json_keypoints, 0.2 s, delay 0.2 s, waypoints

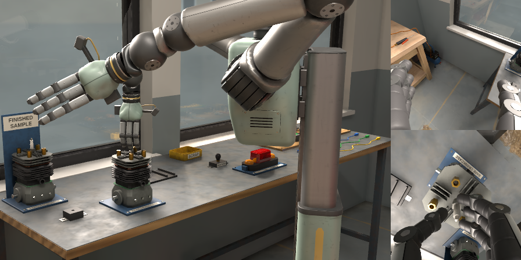R 508 -237 219, 1 0 -100, -10 99 0, 23, tips 0 -22 144, 23 11 145, 0 19 147, -23 11 145. L 470 420 470, 86 -7 -50, -8 -100 0, 126, tips 0 76 145, 23 -74 147, 0 -74 147, -23 -74 147. Base. Camera -1 1462 661, 16 -96 -22, -99 -17 1
{"right": {"points": [507.2, -236.5, 339.4, 510.1, -258.2, 219.5, 505.8, -215.5, 219.4], "thumb": [0.0, -21.5, 144.5], "index": [23.0, 10.7, 145.3], "middle": [0.0, 19.1, 147.2], "ring": [-23.0, 10.6, 144.8]}, "left": {"points": [366.6, 428.8, 529.4, 464.4, 347.5, 469.7, 476.2, 493.1, 469.5], "thumb": [0.0, 75.7, 144.9], "index": [23.0, -74.0, 146.5], "middle": [0.0, -74.1, 146.5], "ring": [-23.0, -74.1, 146.5]}, "base": [0.0, 0.0, 0.000]}

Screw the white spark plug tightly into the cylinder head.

{"right": {"points": [507.2, -235.3, 340.7, 510.5, -255.5, 220.8, 506.0, -215.9, 220.6], "thumb": [0.0, -19.6, 145.2], "index": [23.0, 17.8, 146.4], "middle": [0.0, 18.5, 146.7], "ring": [-23.0, 17.1, 146.2]}, "left": {"points": [366.7, 428.7, 529.3, 464.4, 347.3, 469.7, 476.4, 492.9, 469.4], "index": [23.0, -74.1, 146.5]}, "base": [-0.1, 0.1, 0.001]}
